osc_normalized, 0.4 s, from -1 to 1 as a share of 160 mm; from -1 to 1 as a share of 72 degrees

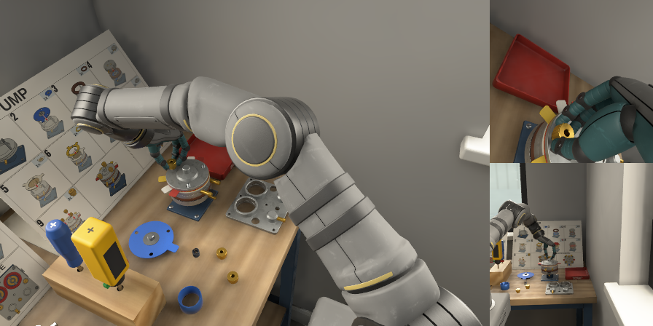R 535 -233 107, -1 1 -100, -43 -90 0, 11, tips 12 27 105, 20 50 106, 5 51 105. Base. Camera 143 204 638, 33 -64 -69, -90 -43 -3

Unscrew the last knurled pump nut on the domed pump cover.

[0.001, 0.003, 0.002, 0.000, -0.006, 0.545, 1.00, 0.000, 0.000, 0.000, 0.000, 0.000, 0.000, 0.000, 0.000, 0.000, 0.000, 0.000, 0.000]
